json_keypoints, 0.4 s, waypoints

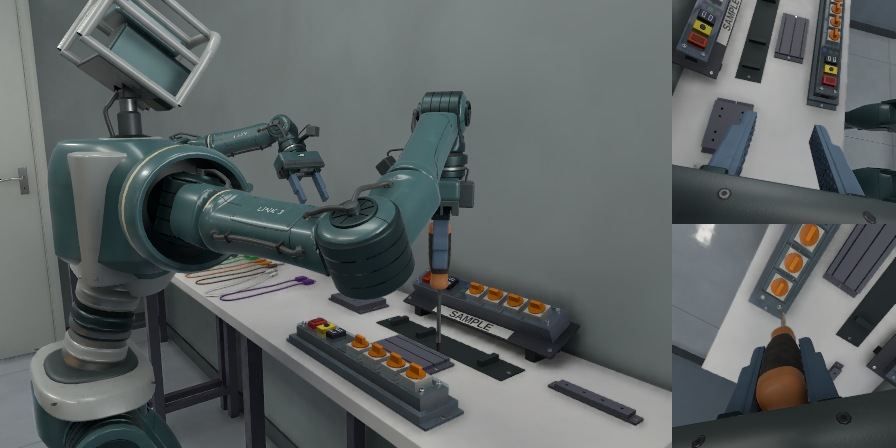R 359 -403 1094, 1 1 -100, 72 70 2, 29. L 457 105 1122, 0 -66 -75, -100 1 0, 50. Base. Camera -197 -939 1288, 56 81 -18, 82 -57 -1
{"right": {"points": [357.5, -404.3, 1213.6, 341.4, -419.7, 1093.2, 376.3, -385.8, 1094.0]}, "left": {"points": [457.3, 184.3, 1212.2, 421.6, 105.1, 1122.2, 492.1, 104.7, 1122.2]}, "base": [0.0, 0.0, 0.000]}

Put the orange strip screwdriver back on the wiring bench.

{"right": {"points": [380.8, -288.8, 1217.3, 393.6, -267.5, 1099.5, 403.1, -250.8, 1105.2]}, "left": {"points": [457.7, 184.5, 1211.6, 421.9, 105.3, 1121.7, 492.4, 104.9, 1121.6]}, "base": [0.0, -0.1, 0.000]}
